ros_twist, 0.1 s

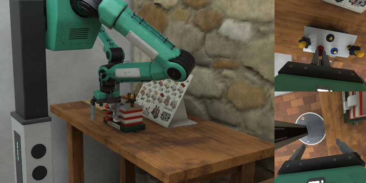R 199 -66 946, -1 19 -98, 100 0 -1, 110. L 371 138 983, 2 1 -100, 0 -100 -1, 12. Base. Camera -639 -1700 1457, 51 83 -21, 85 -53 0

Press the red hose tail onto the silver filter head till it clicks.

right_twist: {linear: {x: 0.000, y: 0.000, z: 0.000}, angular: {x: 0.00, y: 0.00, z: 0.00}}
right_gripper: {position: 0.110}
left_twist: {linear: {x: 0.000, y: 0.000, z: 0.000}, angular: {x: 0.00, y: 0.00, z: 0.00}}
left_gripper: {position: 0.000}
cmd_vel: {linear: {x: 0.000, y: 0.000}, angular: {z: 0.00}}
